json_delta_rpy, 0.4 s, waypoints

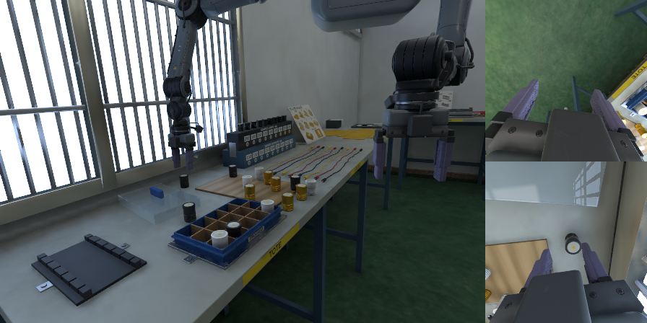R 143 -631 92, 1 -4 -100, -26 -97 3, 54. L 463 33 170, 0 0 -100, 0 -100 0, 94. Base. Camera 1025 -135 332, -93 -27 -24, -27 96 -6

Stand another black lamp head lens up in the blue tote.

{"right": {"position": {"x": -14.8, "y": -13.1, "z": -8.5}, "rotation": {"roll": 2.5, "pitch": 0.3, "yaw": -5.0}}, "left": {"position": {"x": 0.1, "y": 0.1, "z": 0.0}}}
